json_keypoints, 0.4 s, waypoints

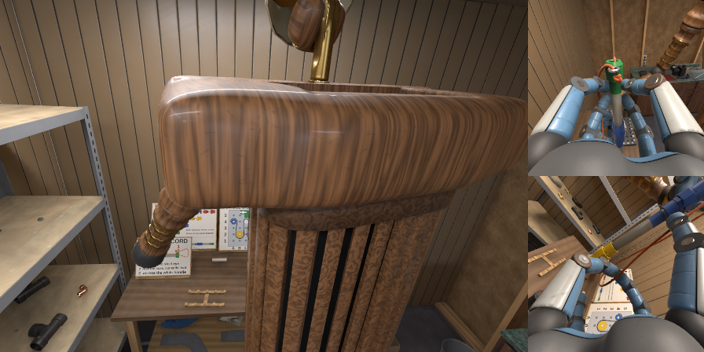R 568 -102 411, 17 99 0, 97 -16 17, 0, tips 0 -7 163, 115 0 177, 0 7 163, -115 0 177. L 560 -41 680, -29 -96 3, -70 24 67, 25, tips 0 23 177, 22 -4 177, 3 -22 177, -23 3 177. Base. Camera -453 298 1127, 86 -33 -39, -33 -94 5
{"right": {"points": [548.0, -220.8, 410.7, 558.1, -100.8, 409.1, 577.5, -104.0, 412.6], "thumb": [0.0, -7.1, 162.9], "index": [115.3, 0.0, 176.9], "middle": [0.2, 7.2, 163.2], "ring": [-115.3, -0.2, 176.8]}, "left": {"points": [594.5, 74.1, 675.9, 543.9, -35.3, 695.1, 575.6, -46.0, 664.6], "thumb": [0.0, 23.2, 177.4], "index": [22.2, -4.2, 177.4], "middle": [2.6, -21.7, 177.1], "ring": [-23.2, 2.8, 176.5]}, "base": [0.0, 0.0, 0.000]}

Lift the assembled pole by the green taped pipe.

{"right": {"points": [548.0, -220.8, 410.7, 558.0, -100.7, 409.1, 577.7, -104.0, 412.6], "thumb": [0.0, -2.4, 158.9], "index": [116.0, 0.0, 176.8], "middle": [0.2, -1.6, 156.8], "ring": [-116.2, -0.2, 176.7]}, "left": {"points": [594.4, 74.0, 676.0, 548.8, -37.1, 690.3, 570.4, -44.4, 669.5], "thumb": [0.0, 16.4, 174.0], "index": [10.5, -0.2, 171.5], "middle": [0.3, -10.9, 171.7], "ring": [-13.4, -0.1, 171.8]}, "base": [-0.1, -0.1, 0.000]}
